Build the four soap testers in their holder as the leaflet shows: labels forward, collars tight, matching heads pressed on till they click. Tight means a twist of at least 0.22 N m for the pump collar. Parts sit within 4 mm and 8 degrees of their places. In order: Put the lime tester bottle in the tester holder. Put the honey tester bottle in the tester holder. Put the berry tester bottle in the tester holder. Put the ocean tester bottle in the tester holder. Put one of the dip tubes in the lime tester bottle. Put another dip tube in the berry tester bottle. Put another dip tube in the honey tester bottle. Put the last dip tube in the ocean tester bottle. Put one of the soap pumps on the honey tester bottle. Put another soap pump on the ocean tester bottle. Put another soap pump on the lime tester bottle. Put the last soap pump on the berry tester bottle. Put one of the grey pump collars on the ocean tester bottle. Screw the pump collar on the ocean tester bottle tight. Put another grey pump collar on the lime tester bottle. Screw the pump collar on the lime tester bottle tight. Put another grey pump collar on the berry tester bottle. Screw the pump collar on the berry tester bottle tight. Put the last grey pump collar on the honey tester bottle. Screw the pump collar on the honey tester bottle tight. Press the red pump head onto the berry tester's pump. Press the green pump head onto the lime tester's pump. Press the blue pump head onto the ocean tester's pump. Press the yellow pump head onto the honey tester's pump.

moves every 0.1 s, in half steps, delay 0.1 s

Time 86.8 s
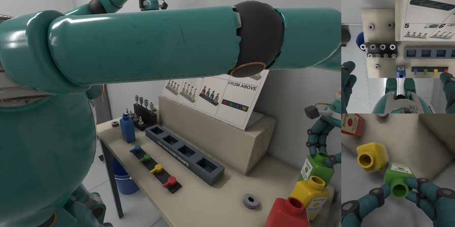C526 R597565326500600500508500600019t500482645i512518647m488517646e525502308 L480503427500600501562501422126t500575645i512426647m488426647e420476457

R489388501500482500500t500508497
R480398501500480500500t500509497i500492498m500493498e486434483
R467416501500476500500
R453446502499476502500
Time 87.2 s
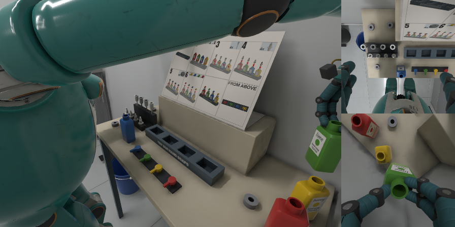C526 R593542326501600500493500600018t500482645i512517647m488516646e522489305 L480503427500600501562501422126t500575645i512426647m488426647e420476457

R441482501499480502500t500509497m500493498
R431504503502484501500t500510496i500492497
R415510503502484501500m500492497
R401512504502484501500t500512496i500490497m500491497
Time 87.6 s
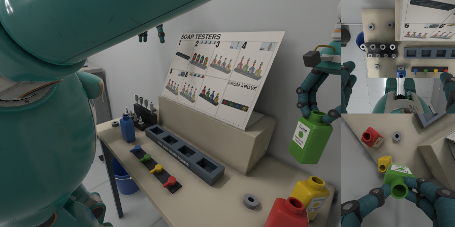C526 R579538327501600500479500598018t500482645i512517647m488516646e517478289 L480503427500600501562501422126t500575645i512426647m488426647e420476457

R390512505500482503500
R381514505500480503500
R379514509500478503500
R377514510500478503500
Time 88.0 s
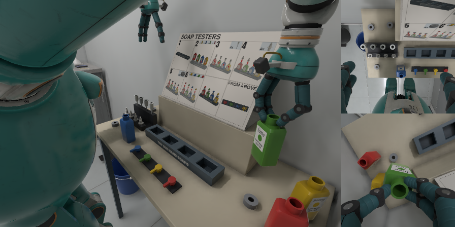C526 R555541328501600500465501594017t500483645i512517647m488516646e509477271 L480503427500600501562501422126t500575645i512426647m488426647e420476457

R384514524500478503500
R391514543500478503500e493492496
R406516569500478503500e512478535
R421514591500478503500e526468565
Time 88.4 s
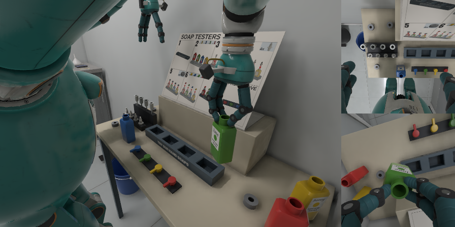C526 R530544335501600500450501587017t500482645i512517647m488516646e504478264 L480503427500600501562501422126t500575645i512426647m488426647e420476457

R433514601500478503500
R441514605502478501500
R442516606502478501500
R442514606502480501500
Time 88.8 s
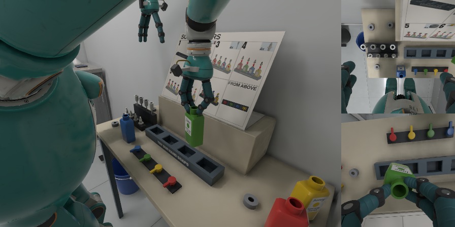C526 R516547357501600499436501577017t500483645i512517647m488516646e511471282 L480503427500600501562501422126t500575645i512426647m488426647e420475457

R442514606502480501500e511482615
R443514602502480501500e502486616
R453530584500480500500
R465554562500480500500
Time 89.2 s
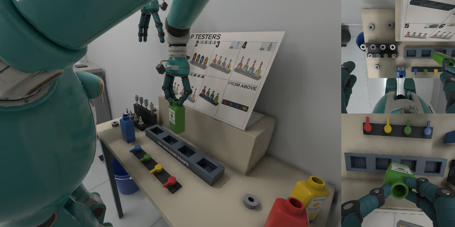C526 R503551380500600499425501566017t500482645i512517647m488516646e514467308 L480503427500600501562501422126t500575645i512426647m488426647e420475457

R481558537503482500500
R494554513503488500500
R499536502502494501500
hold
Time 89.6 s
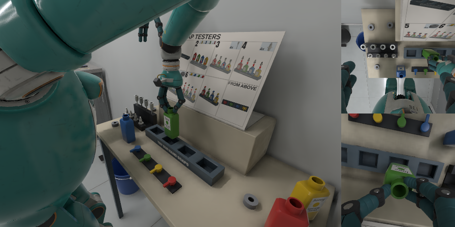C526 R499563386500600499418501557017t500482645i512517647m488516646e515472321 L480503427500600501562501422126t500575645i512426647m488426647e420476457

hold
R500500500501500498500
hold
hold
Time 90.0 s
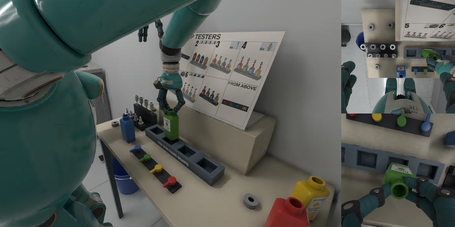C526 R499564386500600500418500557017t500482645i512517647m488516646e516473321 L480503427500600501562501422126t500575645i512426647m488426647e420476457

R499502492497500503500
R499504486495502506500
R499506489496502505500
R500510494
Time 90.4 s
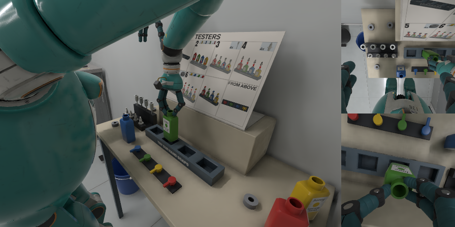C526 R499564385498600498418499557017t500482645i512516647m488516646e516474320 L480503427500600501562501422126t500575645i512426647m488426647e420476457

R498518499
R500526500
R502530501
R500530500
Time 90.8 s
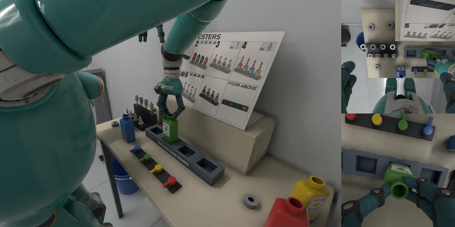C526 R499568384498600497418499557017t500482645i512516647m488516646e517476321 L480503427500600501562501422126t500575645i512426647m488426647e420476457

R500522500
R500512500
hold
hold
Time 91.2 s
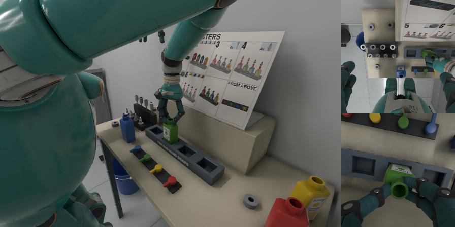C526 R499573384498600498418499558017t500482645i512516647m488516646e518478323 L480503427500600501562501422126t500575645i512426647m488426647e420476457

hold
Rt500506498i500495499m500495499
Rt500499500i500499500m500499500
R500500500499502502500t500498500i500501500m500501500
Rt500497500i500503500m500503500
R500500500500502500500t500497500i500504500m500504500
R498498499501500498500t500493500i500509500m500509500
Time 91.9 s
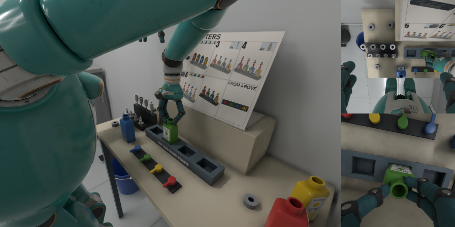C526 R499573384497600497419499558022t500479646i512519647m488519647e518479323 L480503427500600501562501422126t500575645i512426647m488426647e420476457

R498484499503488497500t500492500i500510500m500509500
R503470497505472494500i500507500
R509468489505454497500e497482473
R520470477501436498500
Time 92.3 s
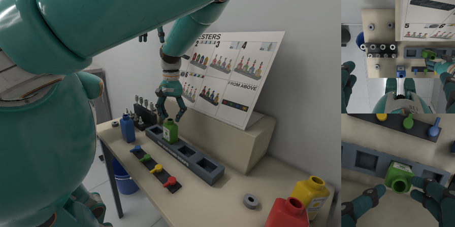C526 R500569384500600500411500546039t500472646i512528647m488527647e517477321 L480503427500600501562501422126t500575645i512426647m488426647e420476457

R539476455500420500500
R558478434499408502500
R569488417499406502500
R574494408500406500500
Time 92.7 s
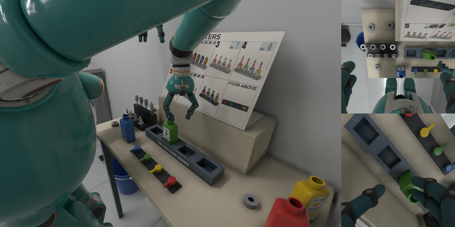C526 R510563372500600500401500485040t500471646i512528647m488528647e518476307 L480503427500600501562501422126t500575645i512426647m488426647e420476457

R573500413500406500500e488514407
R568500421500408500500
R569500427497408500500
R572502430497408500500
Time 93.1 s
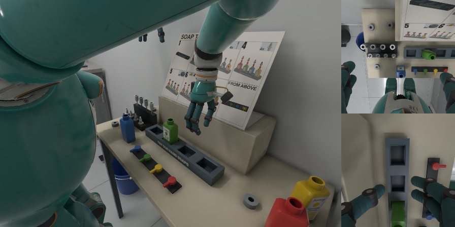C526 R525563354500600501434500425040t500471646i512528647m488528647e516480285 L480503427500600501562501422126t500575645i512426647m488426647e419475457

R575500432500408500500
R576500437500408500500
R578500438500408500500e490504475
R581500443500408500500
